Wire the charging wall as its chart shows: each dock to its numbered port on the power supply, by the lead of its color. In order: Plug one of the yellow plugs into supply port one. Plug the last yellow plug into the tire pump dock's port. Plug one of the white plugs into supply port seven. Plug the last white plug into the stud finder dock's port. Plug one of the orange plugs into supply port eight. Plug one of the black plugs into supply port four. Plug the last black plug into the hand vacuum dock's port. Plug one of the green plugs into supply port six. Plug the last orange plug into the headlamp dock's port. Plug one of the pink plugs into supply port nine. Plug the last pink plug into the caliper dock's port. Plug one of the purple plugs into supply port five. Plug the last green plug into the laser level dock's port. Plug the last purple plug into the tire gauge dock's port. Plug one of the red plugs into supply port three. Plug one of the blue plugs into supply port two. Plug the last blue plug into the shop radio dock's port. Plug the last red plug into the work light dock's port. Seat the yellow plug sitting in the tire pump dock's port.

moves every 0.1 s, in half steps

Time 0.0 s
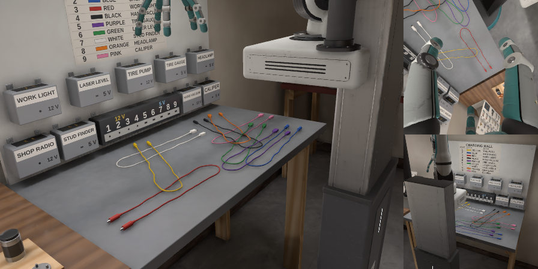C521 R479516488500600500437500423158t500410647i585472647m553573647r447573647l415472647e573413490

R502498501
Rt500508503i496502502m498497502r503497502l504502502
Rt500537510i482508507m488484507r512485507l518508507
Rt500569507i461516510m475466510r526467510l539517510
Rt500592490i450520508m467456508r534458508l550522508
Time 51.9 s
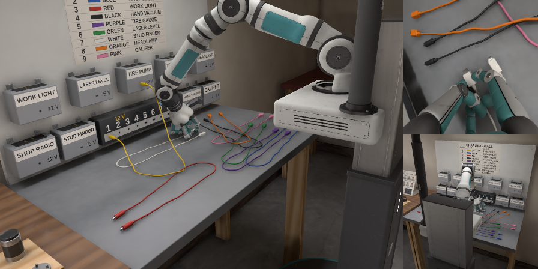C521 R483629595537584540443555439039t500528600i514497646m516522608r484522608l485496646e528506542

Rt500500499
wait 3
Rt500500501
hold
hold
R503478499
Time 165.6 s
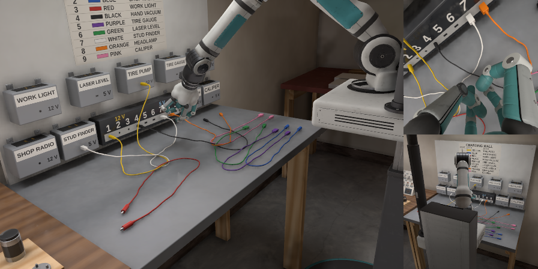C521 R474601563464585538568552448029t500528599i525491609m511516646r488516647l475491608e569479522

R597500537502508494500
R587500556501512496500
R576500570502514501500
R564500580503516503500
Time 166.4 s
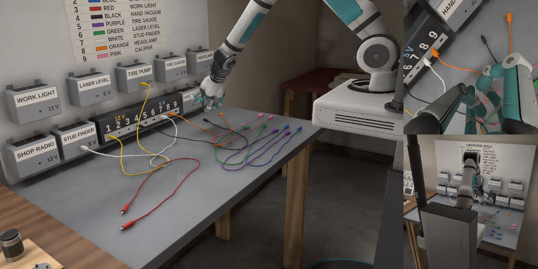C521 R500602595469583547554556437029t500528600i525491609m511516646r488516647l475491608e580474534

R517498601505516510500
R515500600505514510500
R513506595505512510500
R510524571504508508500
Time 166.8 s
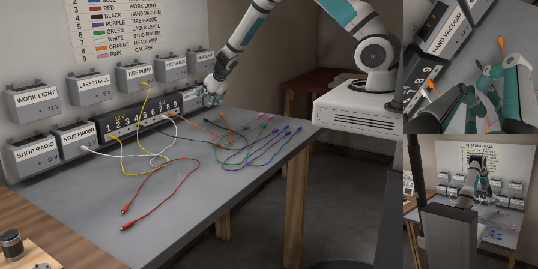C521 R503603619468579553542562433029t500528600i525491609m511516646r488516647l475491608e580479543

R506542544503506503500
R502554520
R501556504501500503500
R502544501
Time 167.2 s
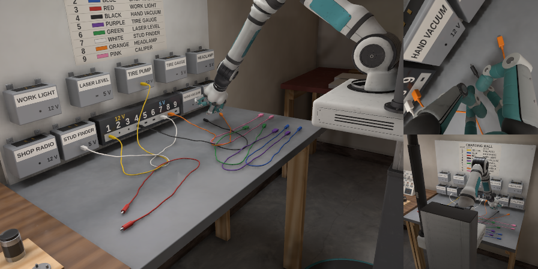C521 R503615623468578554540563433029t500528600i525491609m511516646r488516647l475491608e575487549

R503530499
R503516499
R503508499
hold
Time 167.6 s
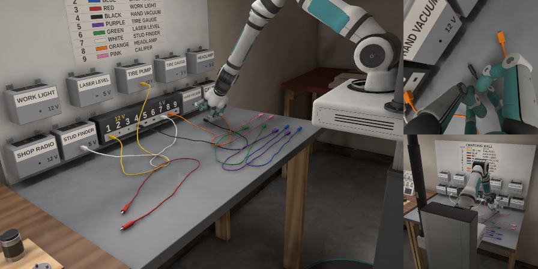C521 R503619623468578554540563433029t500528600i525491609m511516646r488516647l475491608e573490551

hold
hold
R500514513500498500500
R494528525500496500500
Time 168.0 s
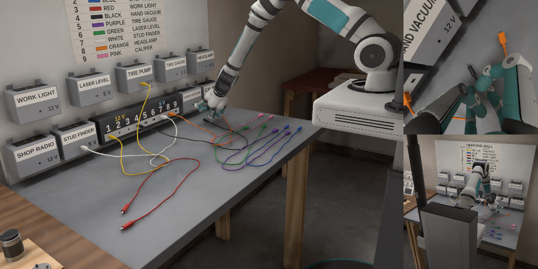C521 R503620624467577554540563434029t500528600i525491609m511516646r488516647l475491608e573491552

R494534523
R497532514
R496522511
R494510513
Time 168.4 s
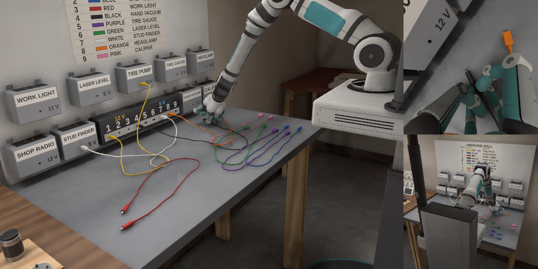C521 R501627629467578554541563434027t500528600i525491609m511515646r489515646l475491608e570497556

R497506508m501502501r499502501
Rm503504502r499504502
Rm504506504r498507503
Rm504508504r497509504
Rm496496500r505496500
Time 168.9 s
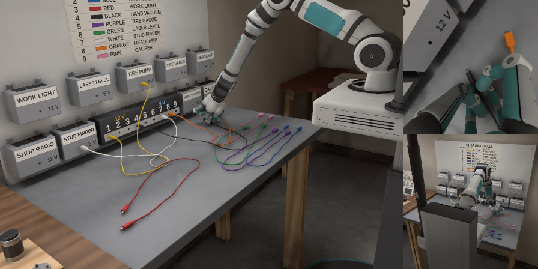C521 R500627629467578554541563434027t500528600i525491609m511515646r489515646l475491608e570498556

Rm492490493r508490493
hold
R501500503m494495495r506495495
Rm495500498r505501499
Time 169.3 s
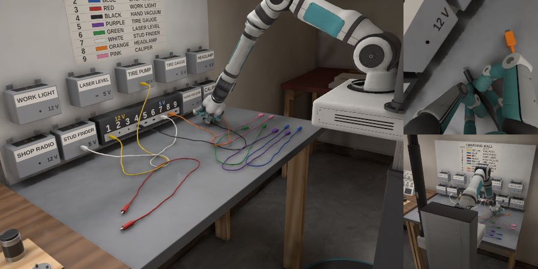C521 R500628629467578554541563434018t500528600i525491609m509507642r491507642l475491608e570499556

Rm495499498
Rm495498497r505501499
Rm495497497
Rr505498497
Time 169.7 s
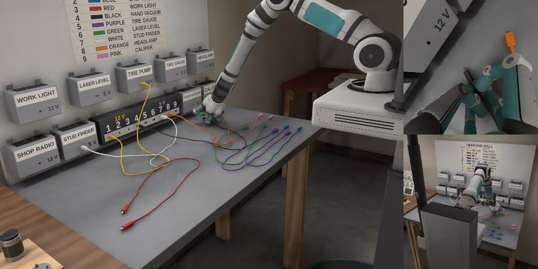C521 R500628629467578554541563434018t500528600i525491609m509507642r491508643l475491608e570499556

Rr505497497
hold
hold
R503482499
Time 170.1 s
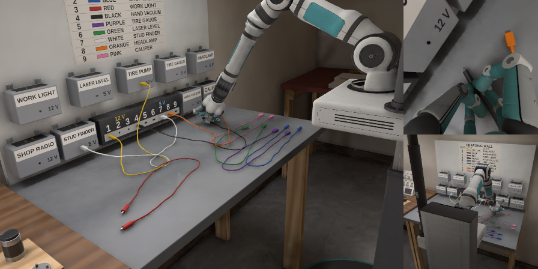C521 R500628629467578554541563434017t500528600i525491609m509506642r491507643l475491608e570498556

R503464499502498501500
R503460499
R504466499
R504480499
